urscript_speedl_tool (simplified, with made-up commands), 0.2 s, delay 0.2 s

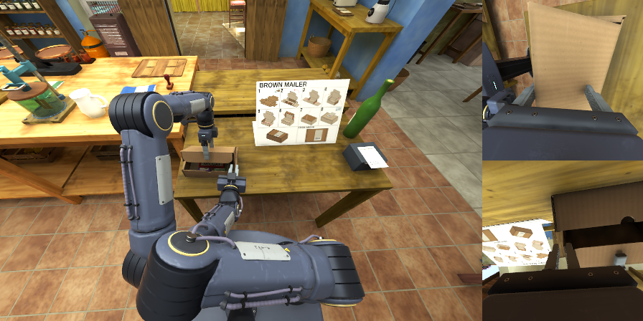R -31 603 389, 6 27 96, -100 -3 8, 13. L -146 580 468, 0 95 -32, 4 32 95, 91. Base. Head 2 54. Camera 705, 0 81 58, 100 0 0

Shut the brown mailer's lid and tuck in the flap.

right: speedl(in_tool([-0.071, -0.186, -0.053, 0.00, 0.00, 0.00]), a=5)
right: rq_move(175)
left: speedl(in_tool([0.001, -0.010, 0.049, -0.51, -0.01, 0.00]), a=5)
left: rq_move(52)
set_base([0.000, 0.000, 0.00])
set_head([0.00, 0.00])
